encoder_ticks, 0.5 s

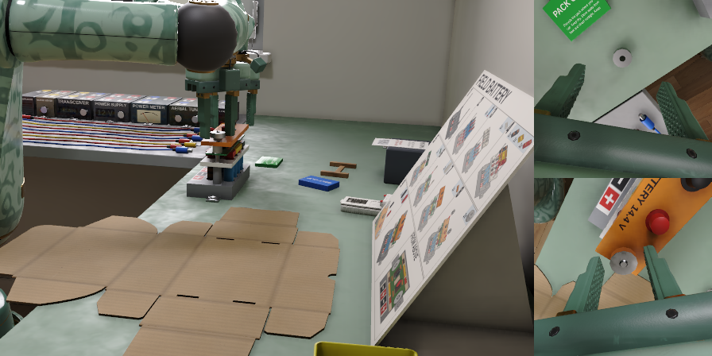R joints 101 15 -84 94 -132 117 107, 498 -21 126, 0 0 -100, 93 38 0, 44. L joints 106 40 -96 83 124 -102 -3, 592 239 93, 0 -1 -100, -98 -20 0, 78. Torso joints 220. Base. Camera 240 -1140 352, 29 92 -26, 96 -29 3
3197,2223,1093,3119,552,3383,3265,44,3251,2497,951,2995,3462,888,2013,78,220,0,0,2048

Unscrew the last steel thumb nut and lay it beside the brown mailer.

3199,2221,1092,3118,554,3382,3257,0,3251,2498,951,2996,3462,888,2013,78,220,0,0,2048
